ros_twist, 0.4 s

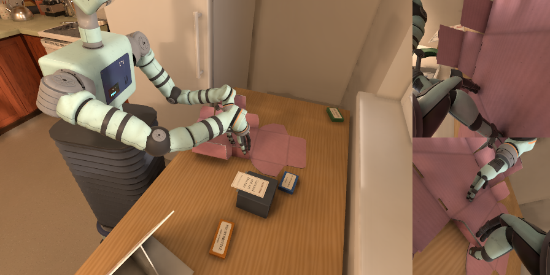R 594 23 841, 25 -25 -94, 15 96 -22, 22, tips 12 22 105, 18 57 106, 3 57 106. L 529 167 791, 47 -6 -88, 9 100 -2, 81, tips 11 12 103, 15 -90 104, 3 -90 105. Base. Camera 621 -710 1497, -20 75 -63, 97 24 -2

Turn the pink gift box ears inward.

right_twist: {linear: {x: -0.001, y: 0.013, z: 0.002}, angular: {x: 0.00, y: 0.00, z: 0.00}}
right_gripper: {position: 0.003}
right_thumb: {thumb_x: 0.000, thumb_y: 0.010, thumb_z: 0.000}
right_index: {index_x: 0.000, index_y: -0.014, index_z: 0.000}
right_middle: {middle_x: 0.000, middle_y: -0.014, middle_z: 0.000}
left_twist: {linear: {x: 0.000, y: 0.000, z: 0.000}, angular: {x: 0.00, y: 0.00, z: 0.00}}
left_gripper: {position: 0.074}
left_thumb: {thumb_x: 0.005, thumb_y: -0.005, thumb_z: 0.000}
left_index: {index_x: 0.008, index_y: 0.004, index_z: -0.001}
left_middle: {middle_x: 0.000, middle_y: 0.000, middle_z: 0.000}
cmd_vel: {linear: {x: 0.000, y: 0.000}, angular: {z: 0.000}}
